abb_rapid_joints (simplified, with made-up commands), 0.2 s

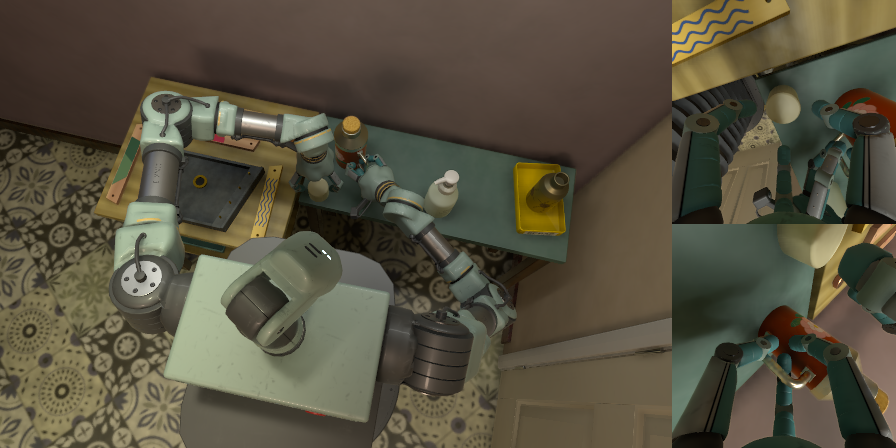R joints 21 27 -49 109 37 -58 35, 507 -29 61, 60 52 -60, 50 34 80, 16, tips 0 -16 147, 13 8 147, -14 8 147. L joints 75 23 -99 102 -135 94 65, 443 65 86, 0 0 -100, 98 19 0, 71, tips 0 44 147, 38 -22 147, -37 -22 146. Torso joints 351. Base. Camera -32 -98 1238, 30 8 -95, 20 -98 -1
T_ROB_R: MoveAbsJ [21.4,27.2,-49.1,109.0,36.8,-57.7,35.1], v10, fine, tool0;
T_ROB_R: g_MoveTo 15.5;
T_ROB_R: Set_thumb [0.0,-15.9,147.1];
T_ROB_R: Set_index [13.3,7.6,146.5];
T_ROB_R: Set_middle [-13.9,8.2,146.7];
T_ROB_L: MoveAbsJ [75.2,22.7,-99.4,102.5,-135.3,93.8,65.4], v10, fine, tool0;
T_ROB_L: g_MoveTo 71.0;
T_ROB_L: Set_thumb [0.0,43.9,146.5];
T_ROB_L: Set_index [37.6,-21.6,146.7];
T_ROB_L: Set_middle [-37.4,-21.7,146.5];
Set_torso [351.4];
Set_base [0.0,0.0,0.0];

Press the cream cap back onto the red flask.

T_ROB_R: g_MoveTo 15.7;
T_ROB_R: Set_thumb [0.0,-15.5,146.6];
T_ROB_R: Set_index [13.6,7.8,146.7];
T_ROB_R: Set_middle [-14.2,7.8,146.9];
T_ROB_L: MoveAbsJ [72.6,22.5,-99.2,100.9,-137.1,93.1,69.4], v100, fine, tool0;
T_ROB_L: g_MoveTo 71.7;
T_ROB_L: Set_thumb [0.0,43.8,146.7];
T_ROB_L: Set_index [38.2,-22.1,146.7];
T_ROB_L: Set_middle [-37.8,-21.7,146.4];
